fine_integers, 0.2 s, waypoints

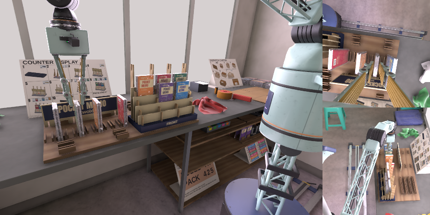R 821 615 156, 0 0 -100, 49 87 0, 23. Base. Camera 258 1009 354, 42 -84 -34, -89 -46 4
82067,61513,15606,-7988,-30372,-15,2298,0,0,0

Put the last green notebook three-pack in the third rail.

82161,61547,15306,-7996,-30400,-66,2300,1,3,1
